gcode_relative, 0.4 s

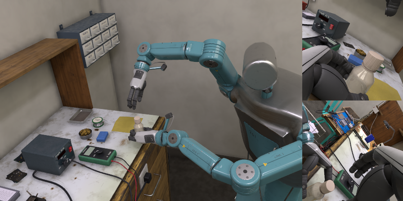R 630 -283 188, 22 -3 -97, 69 71 14, 60, tips 14 9 124, 21 85 125, 4 84 125. L 643 -267 55, -9 -94 -34, -100 10 0, 34, tips 16 -20 124, 21 -69 125, 4 -69 125. Camera 962 690 772, -33 -81 -49, -90 42 -9

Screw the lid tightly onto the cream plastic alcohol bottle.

T1 G91 G1 X-8.6 Y-12.1 Z24.4 A-1.9 B-7.2 C5.1 S60.4
T2 G91 G1 X0.0 Y0.0 Z0.0 A0.0 B0.0 C0.0 S19.6
